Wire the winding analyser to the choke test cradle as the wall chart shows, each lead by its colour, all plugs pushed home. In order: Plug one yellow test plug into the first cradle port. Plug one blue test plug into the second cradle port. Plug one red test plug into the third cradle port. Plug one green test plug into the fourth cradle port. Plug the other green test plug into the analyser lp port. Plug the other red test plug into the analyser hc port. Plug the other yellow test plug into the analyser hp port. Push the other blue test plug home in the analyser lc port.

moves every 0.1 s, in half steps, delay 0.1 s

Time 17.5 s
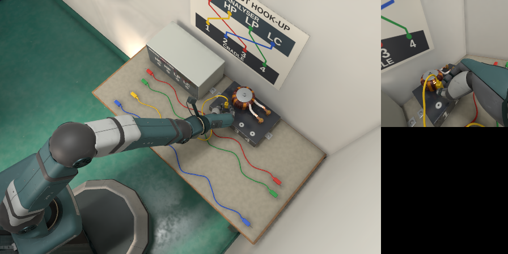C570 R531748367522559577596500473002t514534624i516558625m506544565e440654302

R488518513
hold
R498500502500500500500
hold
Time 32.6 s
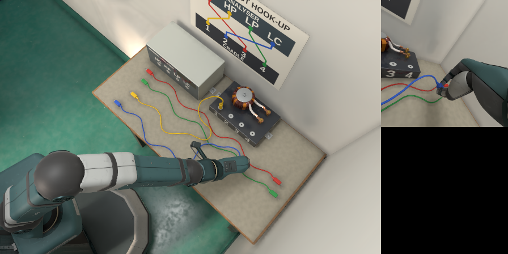C570 R544745316530592525595468502001t514535624i516558625m507545563e439646283

R492488572538512506500
R492488572538512506500
R492488572537512508500
R492490572537510510500
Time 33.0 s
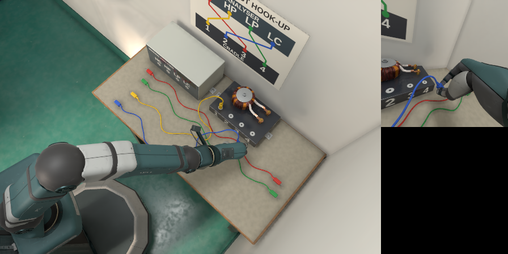C570 R542742332529584546596475485001t514535624i516558625m507545563e439647288

R492496572535510510500
R492504572535510510500
R492512570535508510500
R493524564531508510500
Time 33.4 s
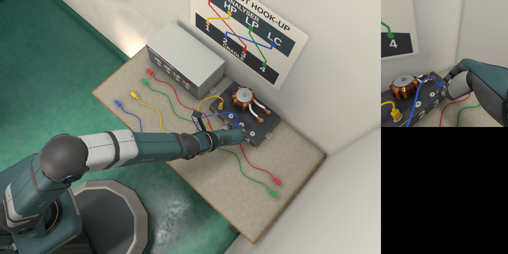C570 R540741347527571565596488473001t514535624i516558625m507545563e440650293

R494534556525506509500
R495534544519504506500t501508498i501492498
R496526532514502504500t500505499i500495499
R498514516508502503500m500500501
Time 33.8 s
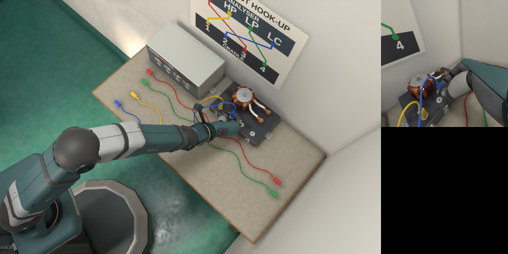C570 R539747358526561575595498468002t514535624i516558625m507545563e443656299

Ri501495498
Rm500500502
hold
hold
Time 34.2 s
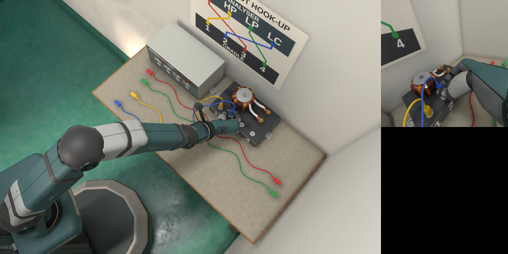C570 R539748360526560576594500467002t513534625i516558625m507545565e444656299

R500500500
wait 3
Rt501505499i500496499m500499501
hold
Rt501504499m500500502
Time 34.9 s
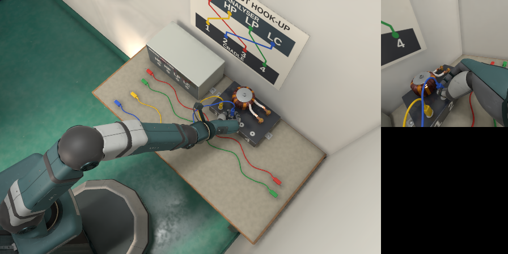C570 R539749360526560576594500467002t513535625i516559625m507544566e444656299

hold
hold
Rm500500501
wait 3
R500502500502502502500
R498502502505504507500
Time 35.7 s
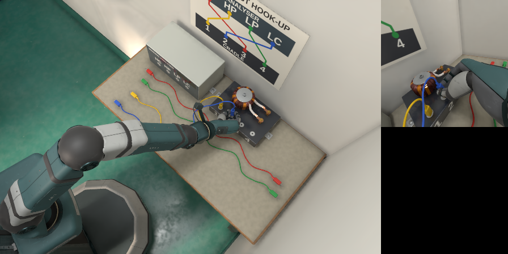C570 R539749360526559576594501467002t513534625i516559625m507544568e444656299

R498502502505504509500
R498502500505504509500
R500502500505504509500
R500502500505504509500
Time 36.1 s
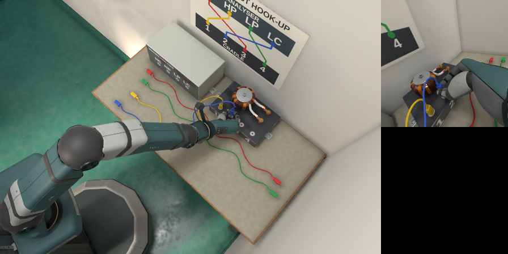C570 R539749360525558577593507464002t513534625i516559625m507544568e444656299

R498502500505504509500
R498504500505504507500
R498506500503504506500
R500508500504504504500
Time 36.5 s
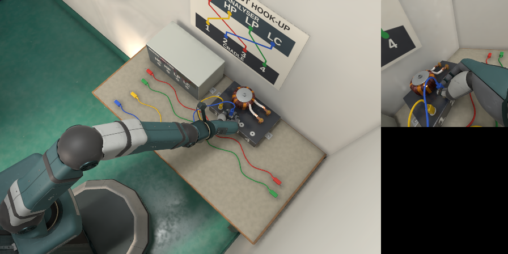C570 R538750360525557579591514462002t513534625i516559625m507544568e444656299

R500508500502502502500
R500510500
R500510500
R500512500
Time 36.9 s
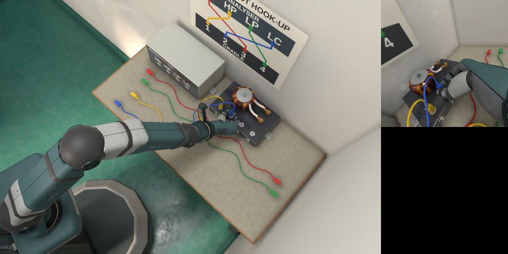C570 R539752360525556579591515461002t514534625i516559625m507544568e444657300

R500510500
hold
hold
hold
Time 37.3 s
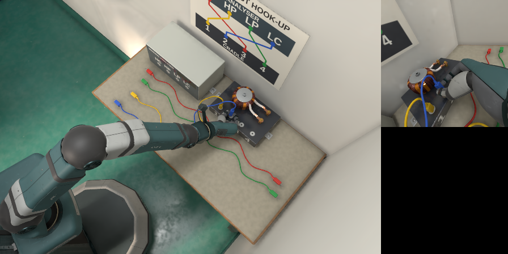C570 R538753360525556579591515461002t514534625i516559625m507544568e445658300

hold
R500500500502500498500
R500500500502500496500t500505498i501495498
R498500500502500496500i501496499m500500499
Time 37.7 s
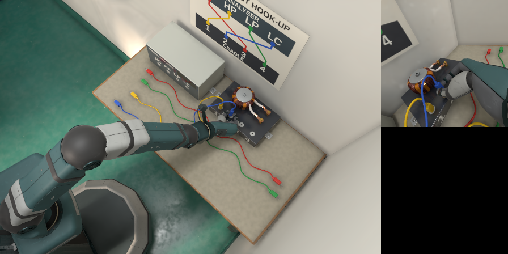C570 R538753360525555579591515461002t514534625i516558625m507544568e445658300

R498500500505500494500t500504499
R500500500505500494500m499500500
R500498500503500494500m500500501
R500498498503500494500
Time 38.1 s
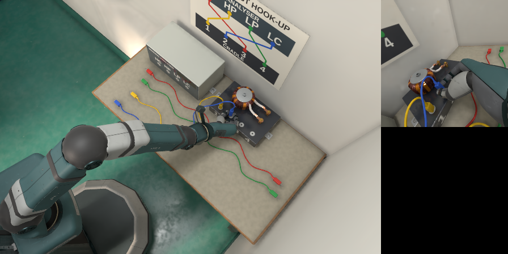C570 R538753360527553581591513461002t514534625i516558625m506544567e445658300

R500500498505500494500
R500500500505500494500
R498500500502500496500
R498498500503500494500
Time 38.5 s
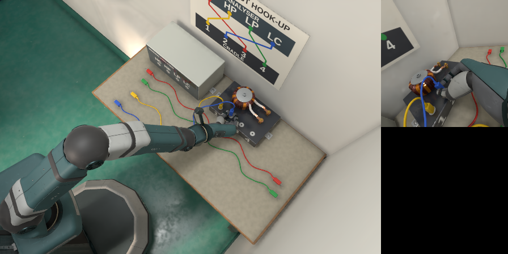C570 R538752360530549582592510461002t514534625i516558625m507544568e446659300

R500498500505500494500
R500500500505500494500
R500500500505500494500
hold
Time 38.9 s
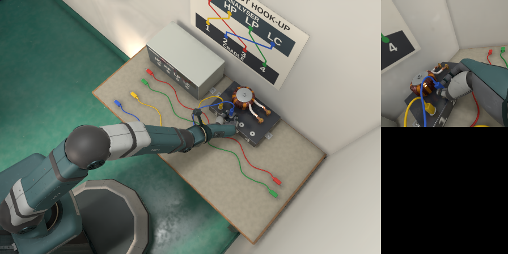C570 R538752360532546583592507461002t514534625i516558625m507544568e446660301

R498500500502500496500
R498500498505500494500
R498500498505500494500
R500500500503500494500
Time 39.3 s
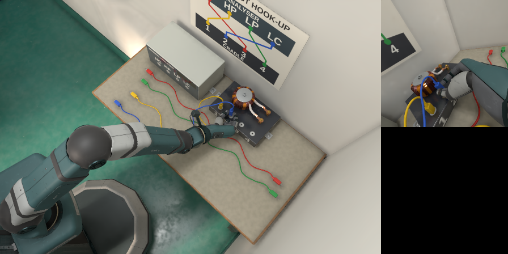C570 R538752360533543584592505461002t514534625i516558625m507544568e447661301

R500498500503500494500
R500498500505500494500
R500500500505500494500
R500500500505500494500
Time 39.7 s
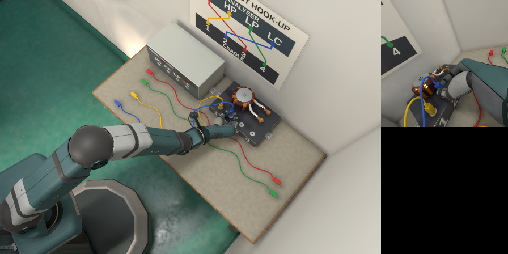C570 R538752360535539585592502461002t514534625i516558625m507544568e448662301

R500498498
R505490489502502496500
R512480479502504496500
R522470470502506498500
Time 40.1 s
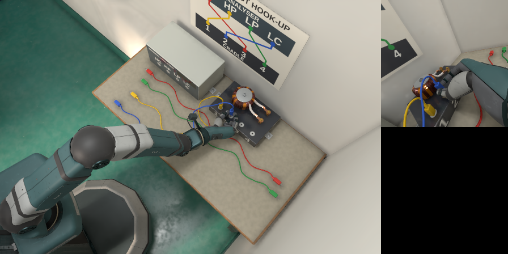C570 R540749358538536585591500460002t514534625i516558625m507544568e448661300

R524464465500508500500
R522466466500506500500
R517474472500506500500
R512486483
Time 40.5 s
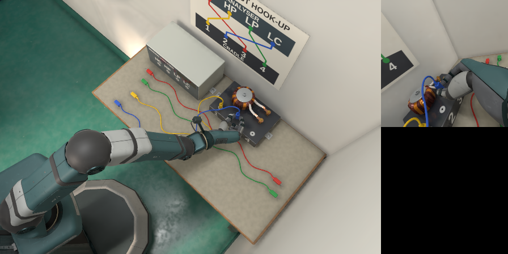C570 R544743351542536584589500455002t514534625i516558625m507544568e447658296

hold
hold
hold
hold
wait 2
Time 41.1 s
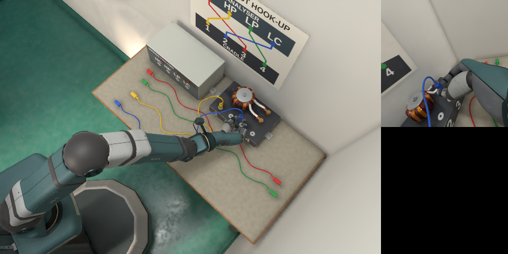C570 R545742350542536583589500455002t514534625i516558625m507544568e446657296

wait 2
R490514513500498500500
R481526526500494500500
R476534533500494500500
R476534533500494500500
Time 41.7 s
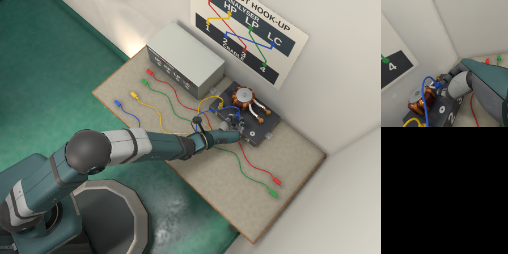C570 R542747355539536585591500458002t514534625i516558625m507544568e447660299

R478528530500494498500t502504499
R483522524500494500500
R490512515
R495504506
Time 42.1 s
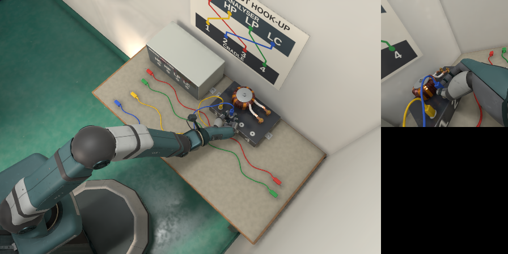C570 R538751360537536586592500461002t514534625i516559625m507544568e448663302

hold
hold
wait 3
R502504500502500500500
R504508500504502502500
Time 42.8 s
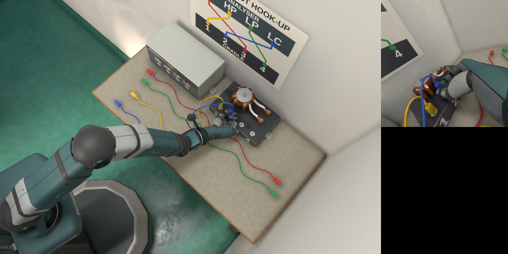C570 R538752360537535586592500461002t515534625i516559625m507544568e448663302

R504510498
R502510498
R500510500
R500508500
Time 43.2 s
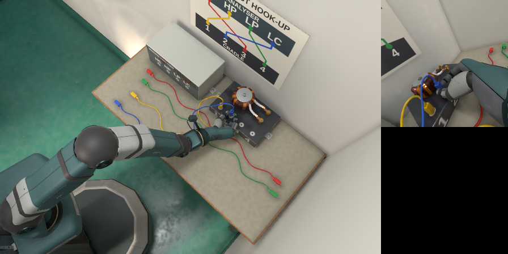C570 R538754360537535586592502460002t515534625i516558625m507544568e449665302

R500506500
hold
Rt498505498i500495498
Rt498506498i500494498m500500499
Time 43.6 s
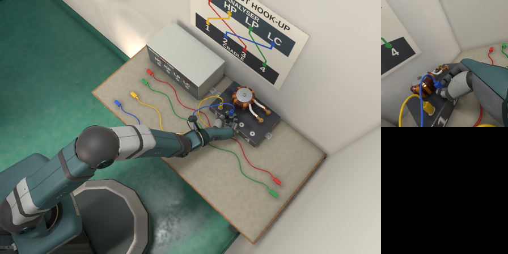C570 R538754360537535586592502460002t515534624i516558625m507544568e449665302

Rt499507498i501494498m500500498
Rt499508498i501493498m500500497
Rm500500497
hold
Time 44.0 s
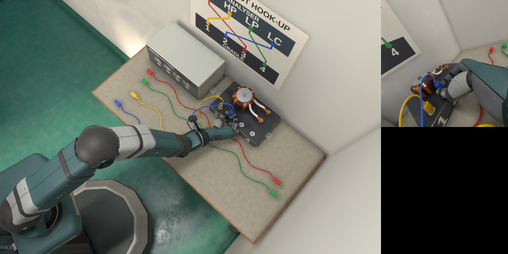C570 R538754360537535586592502460002t515534624i516558625m507544565e449665302

Rt500511497i502490497
Rt501520493i504481492
R500504500t503531486i506471485
R500506500500500498500i504471484
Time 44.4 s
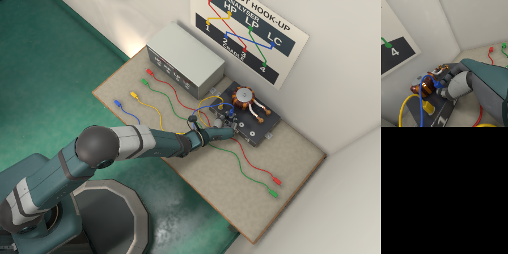C570 R538754360537535586592502460000t515535624i518557625m507544564e449665302

R502510498500500496500t503531486m500501499
R502516498
R500520500
R498520500
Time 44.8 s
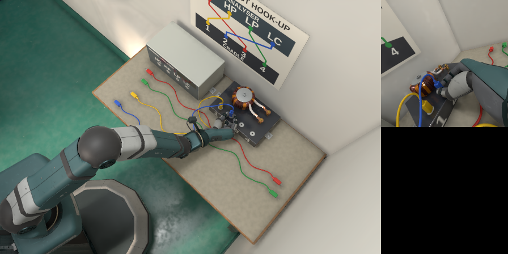C570 R539756360538533586592500460001t516535624i516556625m507545563e451667303

R498522500
R498524502
R498524502
R498524502t500531485m500500499
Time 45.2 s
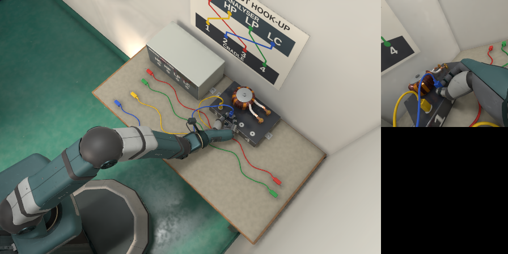C570 R539757360538533587592500460000t517535624i517556625m507545563e451668303

R498522502
R498524502t502531485i505472485
R498522502
R500516502
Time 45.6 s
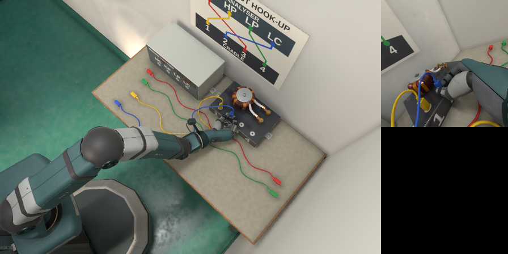C570 R538758360538533587592499460000t519536624i517557625m507545562e452669303

R500510502
R500504502
R502500502
hold
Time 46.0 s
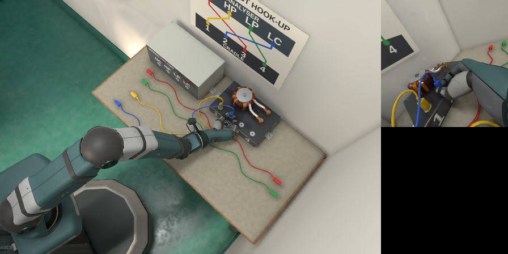C570 R538757360537534586592500460000t517536624i517557625m507545562e451668303

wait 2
Rt501516494i502485494
Rt501500500i500499500
Rt500498500i500502500
Rt500496500i500504500
Rt499494500i500506500m500500502
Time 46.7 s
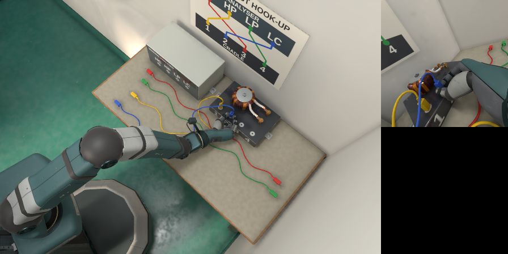C570 R538758360537534586592500460004t517534624i516559625m507545562e451668303

R500500500t498494500i499507500m500497504
Rt498497500i499503500m499500506
Rm499498508
R497498494m499501511
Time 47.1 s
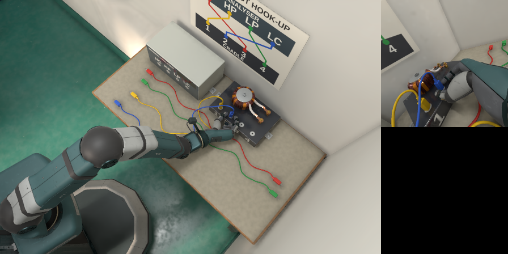C570 R539758360537534586592500460012t516528624i516566625m506544567e451668303

R490492483500502500500m500500506
R481486474
R473478469500502500500
R473478471500502500500
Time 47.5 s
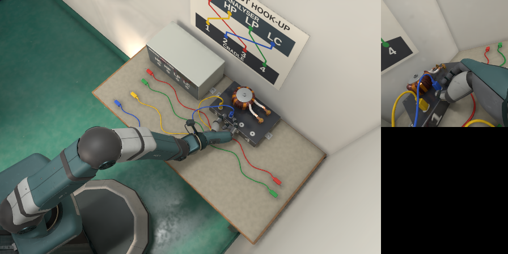C570 R536756356538534586591500459011t515528624i516565625m506543575e449663301

R477482475
R484490484
R491496495500500500500
R498498500
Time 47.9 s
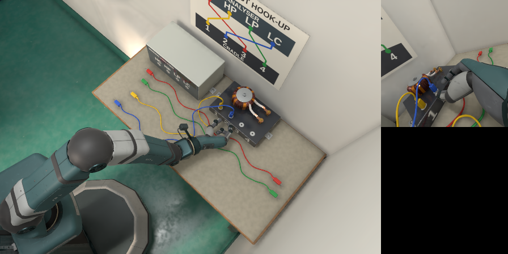C570 R531752351539534585591500458011t515528624i515565625m506543575e447660299

hold
hold
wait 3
R493478491492498497500t500499500i500501500
R486454478482498496500
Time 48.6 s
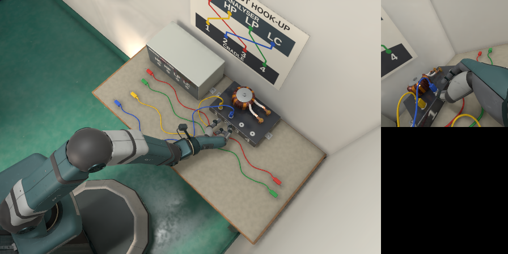C570 R531751351539536585591499458011t515528624i516565625m506543575e446658298

R480434467474496495500
R480426463469496492500
R488430462467494492500
R498440466465494492500
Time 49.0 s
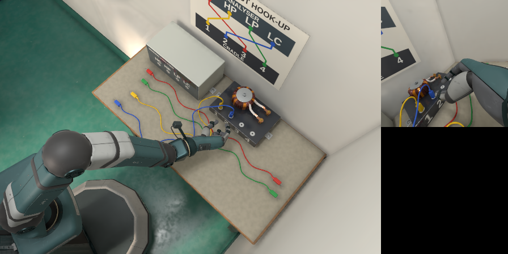C570 R527739344539549578592487462012t515527624i516566625m506543575e435645291

R508456469464494494500
R517468472464492494500
R525480475464492494500
R531488475464492494500
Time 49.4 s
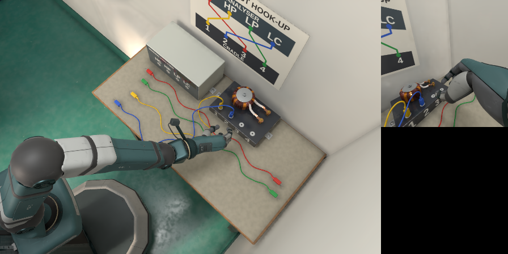C570 R530731337538566565592474472012t515527624i516566625m506543575e429640286

R535494476464492494500
R539498478464490494500
R541502481464490494500
R541504479464490496500
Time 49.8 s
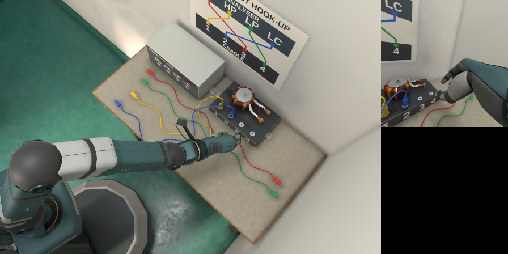C570 R537730332538579549592464487012t515527624i516566625m506543575e431641285

R541504479466488496500
R541504479466488496500
R541504479466488496500
R541504479466486496500
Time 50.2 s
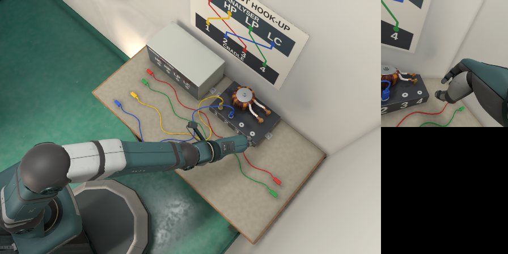C570 R546732327536588531592461505012t515527624i516566625m506543575e435643284

R539504478466486496500
R539508478466486498500
R539510478466484498500
R539512480468484498500
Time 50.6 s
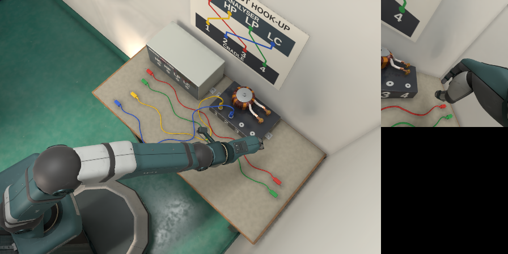C570 R555733321536593509589463527012t515527624i516566625m506543575e440647284

R539514480468484498500
R537518478468482498500
R537522478468482498500
R535526478468482498500
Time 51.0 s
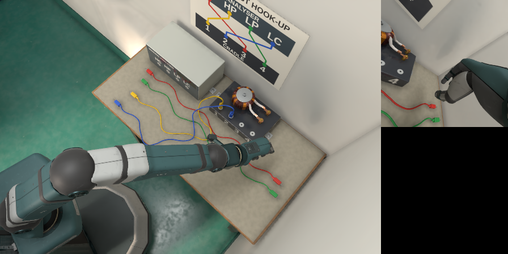C570 R563737316536593492584471546012t515527624i516566625m506543575e447653284

R533534476468482498500
R531540475470482499500
R529548477470482499500
R527554477470480501500
